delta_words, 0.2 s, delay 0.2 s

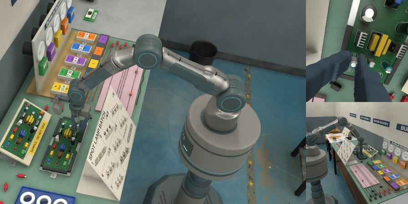R -146 1467 1167, -1 100 0, -99 -1 15, 12. Base. Camera 1523, 11 73 68, 99 -15 0

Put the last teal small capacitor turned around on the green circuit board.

R down 15 tipaway 0 close 4
